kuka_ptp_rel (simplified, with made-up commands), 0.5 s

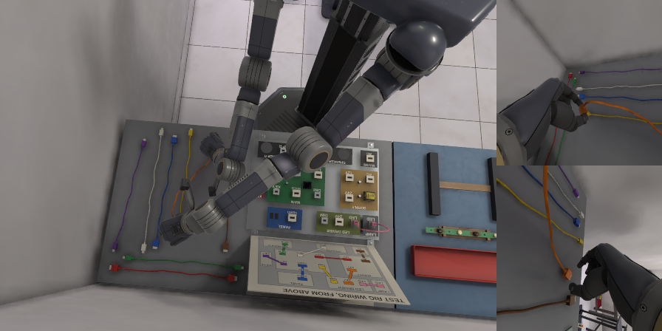R joints -32 53 1 26 -31 -113 94, 478 -63 42, -45 -12 -88, 26 -97 0, 22, tips 15 21 124, 15 73 126, 6 43 74, -10 40 66, -21 39 60. L joints -5 74 -27 8 46 -48 -16, 750 49 140, -7 -17 -98, -94 33 0, 8, tips 15 -30 124, 15 -61 125, 7 -44 65, -10 -42 58, -22 -41 52. Torso joints 649. Base. Camera 656 259 1206, -17 -17 -97, -71 70 1

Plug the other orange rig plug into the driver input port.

R: PTP_REL {A1 0.42, A2 3.91, A3 1.26, A4 -11.87, A5 1.12, A6 6.24, A7 5.49}
R: GRIP(9.8)
R: SET_thumb({thumb_x -0.4, thumb_y 5.7, thumb_z 0.0})
R: SET_index({index_x 0.2, index_y -8.0, index_z -0.5})
L: PTP_REL {A1 0.06, A2 -0.11, A3 -0.06, A4 0.28, A5 -0.07, A6 -0.09, A7 0.15}
L: GRIP(0.0)
